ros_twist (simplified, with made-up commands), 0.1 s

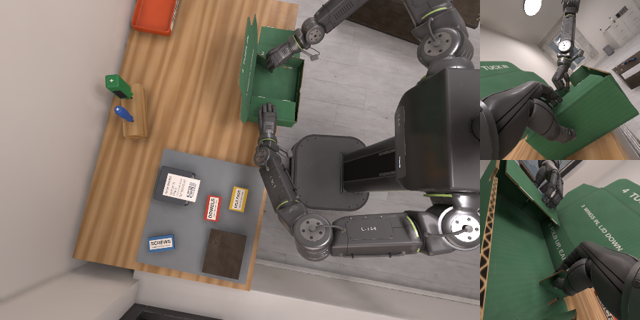R 459 -318 857, 39 6 -92, 69 64 33, 0, tips 7 28 104, 15 35 102, 5 39 50, -9 37 47, -18 35 43. L 454 -124 885, 0 -52 -86, 0 86 -52, 53, tips 12 -8 105, 18 -73 105, 3 -75 105, -10 -72 102, -23 -70 92. Base. Camera 564 171 1865, -1 -13 -99, -100 -6 2

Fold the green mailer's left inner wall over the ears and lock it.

right_twist: {linear: {x: 0.000, y: -0.004, z: -0.001}, angular: {x: 0.00, y: 0.00, z: 0.00}}
right_gripper: {position: 0.000}
right_thumb: {thumb_x: 0.000, thumb_y: 0.000, thumb_z: 0.000}
right_index: {index_x: 0.000, index_y: 0.000, index_z: 0.000}
right_middle: {middle_x: 0.000, middle_y: 0.000, middle_z: 0.000}
right_ring: {ring_x: 0.000, ring_y: 0.000, ring_z: 0.000}
right_little: {little_x: 0.000, little_y: 0.000, little_z: 0.000}
left_twist: {linear: {x: 0.031, y: -0.006, z: -0.032}, angular: {x: 0.45, y: 0.01, z: -0.03}}
left_gripper: {position: 0.049}
left_thumb: {thumb_x: 0.000, thumb_y: 0.000, thumb_z: 0.000}
left_index: {index_x: 0.000, index_y: 0.000, index_z: 0.000}
left_middle: {middle_x: 0.000, middle_y: 0.000, middle_z: 0.000}
left_ring: {ring_x: 0.000, ring_y: 0.010, ring_z: 0.000}
left_little: {little_x: 0.000, little_y: 0.000, little_z: 0.000}
cmd_vel: {linear: {x: 0.000, y: 0.000}, angular: {z: 0.00}}
